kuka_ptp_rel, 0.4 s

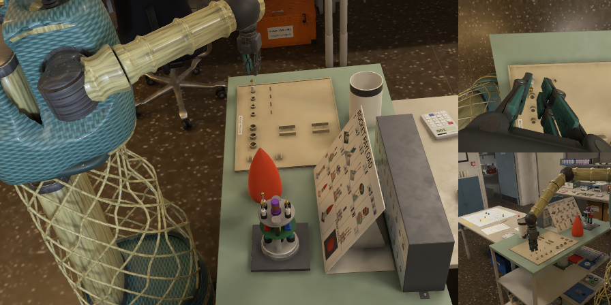R joints 97 -17 57 77 -73 -58 26, 618 367 109, 0 -1 -100, 88 -48 1, 21. Torso joints 797. Base. Camera 419 -1478 1349, 2 74 -67, 98 -14 -13

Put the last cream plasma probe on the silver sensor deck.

PTP_REL {A1 -3.09, A2 -0.72, A3 -2.16, A4 -1.38, A5 -1.93, A6 1.87, A7 0.46}
GRIP(27.6)
